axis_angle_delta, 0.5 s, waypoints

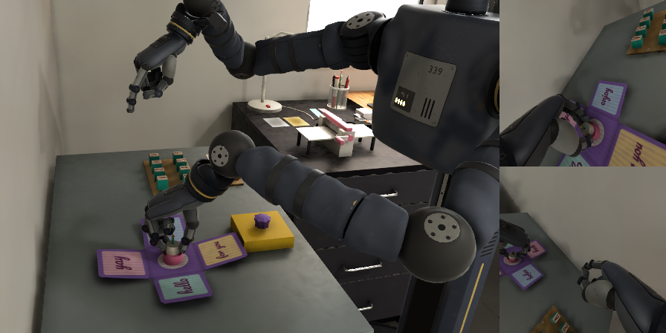R 537 -284 222, -1 0 -100, 99 10 -1, 0, tips 33 78 94, 29 110 121, 6 40 64, -10 38 59, -22 37 55. L 585 -56 37, 0 0 -100, -74 67 0, 20, tips 15 -28 124, 24 -63 126, 7 -63 126, -10 -42 58, -22 -41 53. Base. Camera 816 623 519, -44 -80 -41, -89 46 7

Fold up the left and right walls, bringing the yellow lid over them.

right position: 0.1 0.9 -4.3; rotation: 0.04 0.09 0.99 16.8; thumb: 0.0 0.0 0.0; index: 0.0 0.0 0.0; middle: 0.0 0.0 0.1; ring: 0.0 0.0 0.0; little: 0.0 0.0 0.0
left position: -0.3 0.0 3.8; gripper: 5.0; thumb: 0.0 1.3 0.0; index: 0.0 -1.6 0.0; middle: 0.0 -1.7 0.0; ring: 0.0 0.1 0.4; little: 0.0 0.1 0.4
base: 0.0 0.0 0.0
